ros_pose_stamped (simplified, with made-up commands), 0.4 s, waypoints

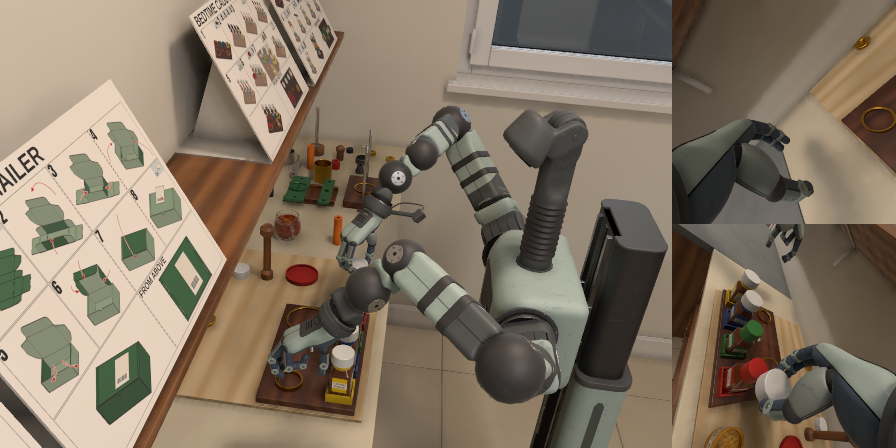R 396 -69 159, -1 0 -100, 71 71 0, 36, tips 13 13 104, 20 61 105, 5 62 105, -8 36 47. L 452 300 181, 0 1 -100, -99 -16 0, 54, tips 13 -6 104, 20 -73 105, 5 -72 106, -8 -34 55. Base. Camera 321 1165 977, 9 -86 -51, -99 -14 6
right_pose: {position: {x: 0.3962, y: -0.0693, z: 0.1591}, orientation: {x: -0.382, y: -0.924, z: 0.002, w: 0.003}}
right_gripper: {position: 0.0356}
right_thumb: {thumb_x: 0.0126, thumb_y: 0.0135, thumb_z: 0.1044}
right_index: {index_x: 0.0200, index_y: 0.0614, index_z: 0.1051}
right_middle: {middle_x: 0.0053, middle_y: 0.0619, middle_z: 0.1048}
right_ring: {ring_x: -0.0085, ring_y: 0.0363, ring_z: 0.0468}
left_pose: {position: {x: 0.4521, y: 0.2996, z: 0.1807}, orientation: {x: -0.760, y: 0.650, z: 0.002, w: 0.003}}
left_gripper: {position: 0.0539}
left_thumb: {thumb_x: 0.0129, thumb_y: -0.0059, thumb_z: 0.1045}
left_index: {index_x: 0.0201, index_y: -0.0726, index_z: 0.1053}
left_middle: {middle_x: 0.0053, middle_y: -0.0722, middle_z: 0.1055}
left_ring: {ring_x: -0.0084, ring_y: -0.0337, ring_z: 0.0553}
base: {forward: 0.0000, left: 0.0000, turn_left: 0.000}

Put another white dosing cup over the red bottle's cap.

right_pose: {position: {x: 0.3948, y: -0.0367, z: 0.1514}, orientation: {x: -0.382, y: -0.924, z: -0.002, w: 0.006}}
right_gripper: {position: 0.0215}
right_thumb: {thumb_x: 0.0137, thumb_y: 0.0315, thumb_z: 0.1004}
right_index: {index_x: 0.0189, index_y: 0.0532, index_z: 0.1033}
right_middle: {middle_x: 0.0053, middle_y: 0.0557, middle_z: 0.1030}
right_ring: {ring_x: -0.0084, ring_y: 0.0362, ring_z: 0.0470}
left_pose: {position: {x: 0.4522, y: 0.2998, z: 0.1806}, orientation: {x: -0.760, y: 0.650, z: 0.002, w: 0.002}}
left_gripper: {position: 0.0543}
left_thumb: {thumb_x: 0.0130, thumb_y: -0.0060, thumb_z: 0.1045}
left_index: {index_x: 0.0201, index_y: -0.0728, index_z: 0.1053}
left_middle: {middle_x: 0.0052, middle_y: -0.0716, middle_z: 0.1055}
left_ring: {ring_x: -0.0084, ring_y: -0.0339, ring_z: 0.0548}
base: {forward: 0.0001, left: -0.0001, turn_left: 0.000}
